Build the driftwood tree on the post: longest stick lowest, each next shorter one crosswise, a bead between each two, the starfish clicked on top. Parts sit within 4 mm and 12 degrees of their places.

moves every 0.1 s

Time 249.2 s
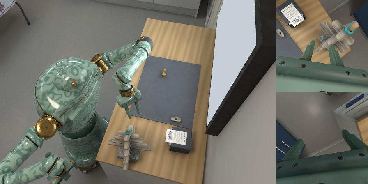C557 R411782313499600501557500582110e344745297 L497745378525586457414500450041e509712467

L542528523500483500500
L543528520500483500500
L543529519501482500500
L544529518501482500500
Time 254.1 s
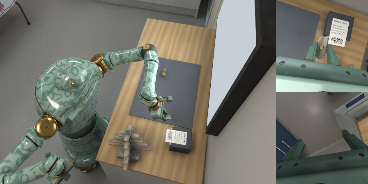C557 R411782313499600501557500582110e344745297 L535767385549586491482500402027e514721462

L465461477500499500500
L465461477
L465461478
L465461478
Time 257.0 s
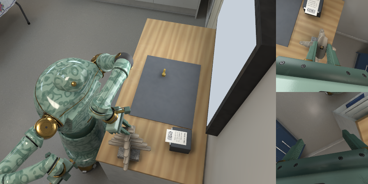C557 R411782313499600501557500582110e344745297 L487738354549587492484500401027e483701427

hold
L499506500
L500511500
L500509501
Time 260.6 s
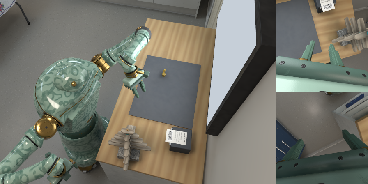C557 R411782313499600501557500582110e344745297 L504741409529591472431500427041e507712487

L523514546503518503500
L523515546503518503500
L523517545503518502500
L523518545504518502500
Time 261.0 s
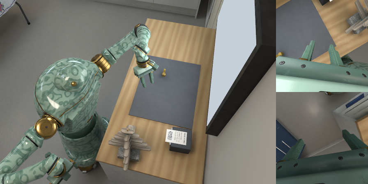C557 R411782313499600501557500582110e344745297 L514747428518593469414500449041e504726509

L523519545504518502500
L522520544504519501500
L522522544504519501500
L522522544504518501500
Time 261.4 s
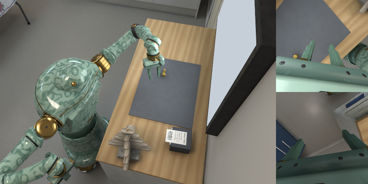C557 R411782313499600501557500582110e344745297 L524757447508595470403500474041e498737522

L522523543504518501500
L522524543504519500500
L521525543504519500500
L521526543504519500500
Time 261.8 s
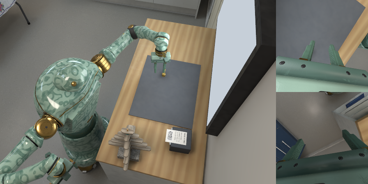C557 R411782313499600501557500582110e344745297 L533767465499596474400499502041e492745529

L521528542504518499500
L520530540504517499500
L518532536504514499500
L515533530503511499500
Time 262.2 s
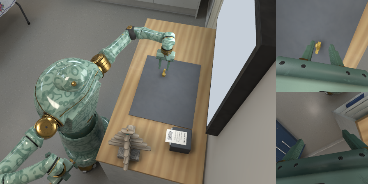C557 R411782313499600501557500582110e344745297 L542781481494598479403500524041e489749532

L510531520502506499500
L505524510501503499500
L502513504
hold
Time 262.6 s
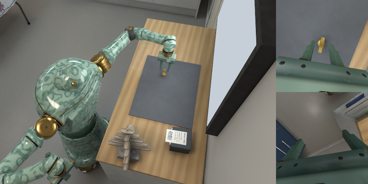C557 R411782313499600501557500582110e344745297 L544789485494598480404500529041e487752534

hold
hold
hold
L498513500500501500483
L497526500
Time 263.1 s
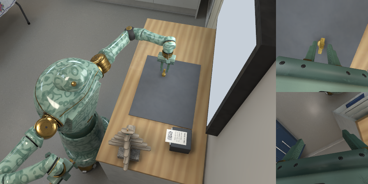C557 R411782313499600501557500582110e344745297 L544793485494598480404500529024e487752534

L498528500
L499521500
L499512500
hold
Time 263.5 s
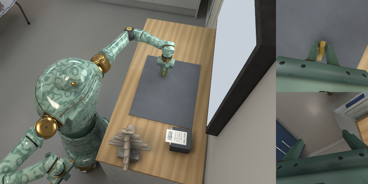C557 R411782313499600501557500582110e344745297 L543801485494598480404500529024e486753535

hold
hold
L500499500500501500476
hold
L500499501500500500500
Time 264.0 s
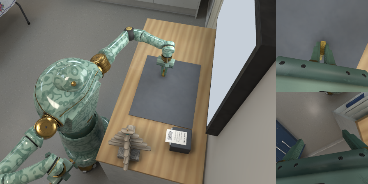C557 R411782313499600501557500582110e344745297 L543800485494598480405500530012e486753535

L500502500
hold
hold
L499487497
L497472492
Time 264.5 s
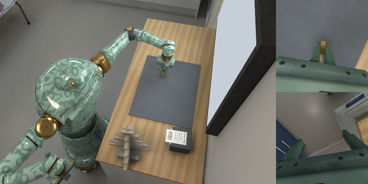C557 R412782313499600501557500582110e344745297 L543797484494598480405500530012e486753534

L492461482
L487459471500499500500
L484463462
Re500500501 L481469457500499501500e516483487
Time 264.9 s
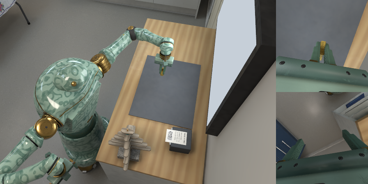C557 R411782313499600501557500582110e344745297 L537781471495598481404500529012e490749531

L480472453500499501500
L480473453499498500500
L479475452499498500500
L479474452
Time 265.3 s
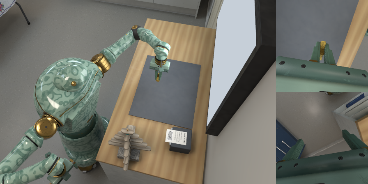C557 R411782313499600501557500582110e344745297 L528769451495598481404500526012e498741523

L480474453499499500500e518476472
L480474453499498500500
L480473452
L479473452499498500500
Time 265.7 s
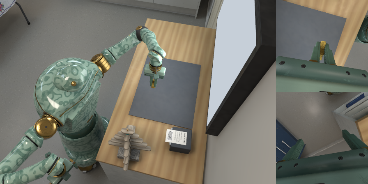C557 R411782313499600501557500582110e344745297 L520758431495598481403500524012e506731510

L480474452
L480474452499499500500
L480474452499498500500
L480474452
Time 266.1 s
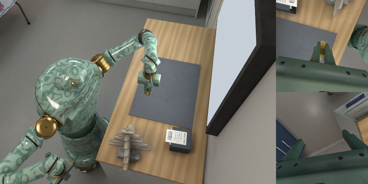C557 R411782313499600501557500582110e344745297 L511747410496598480402500522012e510721491

L480474453499499500500
L480474453500498500500
L480473453
L479473452499499500500
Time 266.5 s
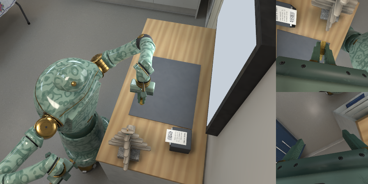C557 R411782313499600501557500582110e344745297 L502736390496598481402500520012e509711470

L480474453499498500500
L480475453
L480476452499498499500
L479480451
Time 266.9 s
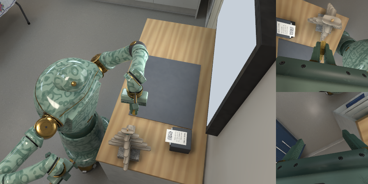C557 R411782313499600501557500582110e344745297 L493726370496598481401500517012e499703449

L480488453
L482497457
L488507468
L493512481
